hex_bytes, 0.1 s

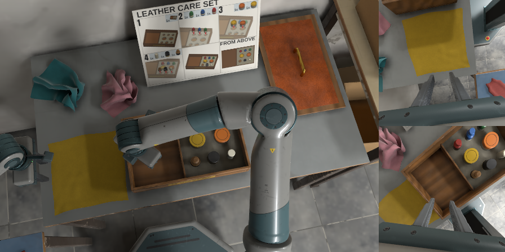R -133 1121 242, 0 100 0, 82 0 -58, 45. L -443 1136 207, 0 100 0, 16 0 -99, 45. Base. Camera 1264, 1 95 30, 100 -1 0

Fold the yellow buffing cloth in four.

800800800800800800A6C84D8317FB800800800A6D83084D801
